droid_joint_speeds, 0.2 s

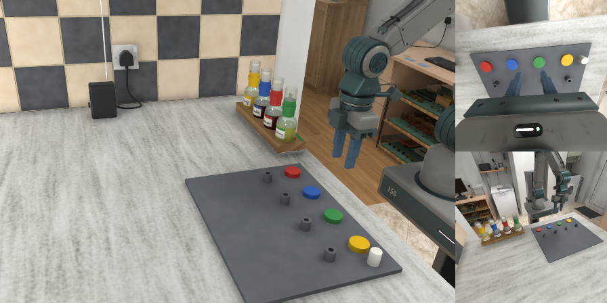R joints 0 3 4 123 -1 54 4, 420 19 156, 0 -1 -100, 0 100 -1, 39. Torso joints 546. Camera 961 712 603, -32 -82 -47, -94 33 6

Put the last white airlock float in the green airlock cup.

[-0.36, 0.26, 0.28, -0.01, -0.07, -0.24, 0.68, 0.64, 0.000]
